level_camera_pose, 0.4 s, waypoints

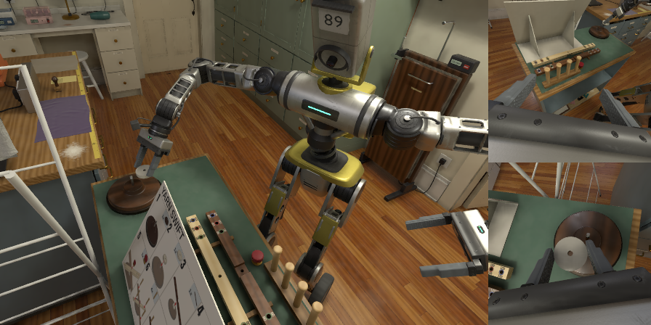R -297 647 744, -37 81 -46, -78 0 63, 55. L 382 498 363, -86 49 15, 21 7 97, 110. Base. Camera 783, 3 63 78, 100 -5 0
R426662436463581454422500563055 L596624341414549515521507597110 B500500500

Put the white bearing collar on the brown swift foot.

R415663436463581455422500563045
